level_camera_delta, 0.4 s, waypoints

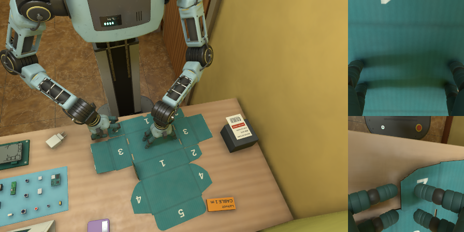R -186 902 437, 29 95 11, 88 -32 35, 17, tips 19 -17 109, 19 17 109, -19 17 109, -19 -17 109. L 35 901 415, 0 100 -1, 93 0 37, 112, tips 18 67 131, 19 -66 131, -19 -66 131, -19 66 131. Base. Camera 915, 9 86 51, 99 -11 0

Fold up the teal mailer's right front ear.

R500513499501500499499t500500499i500500499m500500499r500501500 L500509502500499500490t501495502i500503501m500505502r500494502 B500500500
